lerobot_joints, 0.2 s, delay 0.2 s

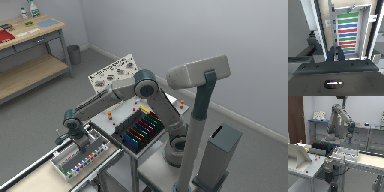R joints -42 22 9 99 -4 59 -38, 382 382 193, 0 0 -100, 100 3 0, 11. Torso joints 562. Base. Camera -283 635 1090, 52 -56 -65, -73 -68 -1
{"j1.pos": -42.4, "j2.pos": 22.5, "j3.pos": 9.5, "j4.pos": 98.5, "j5.pos": -4.2, "j6.pos": 59.1, "j7.pos": -38.2, "grip.pos": 10, "t1.pos": 561.8, "forward.pos": 0.0, "left.pos": 0.0, "turn_left.pos": 0.0}

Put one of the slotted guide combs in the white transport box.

{"j1.pos": -42.1, "j2.pos": 24.3, "j3.pos": 9.3, "j4.pos": 99.7, "j5.pos": -4.5, "j6.pos": 56.3, "j7.pos": -38.4, "grip.pos": 0, "t1.pos": 561.8, "forward.pos": 0.0, "left.pos": 0.0, "turn_left.pos": 0.0}
